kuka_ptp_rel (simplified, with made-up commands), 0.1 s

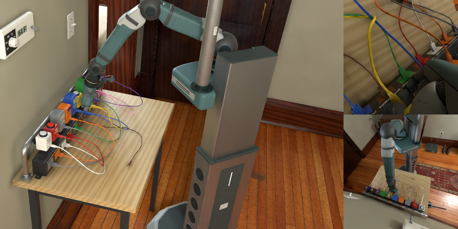R joints -59 62 87 13 -92, 408 485 131, 64 -9 -76, -61 55 -57, 0, tips 17 36 106, 18 56 109, 7 45 62. Torso joints 857. Base. Camera -1180 1057 1216, 69 -46 -55, -49 -86 11

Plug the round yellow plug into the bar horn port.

PTP_REL {A1 0.02, A2 0.83, A3 -0.97, A4 0.15, A5 -1.25}
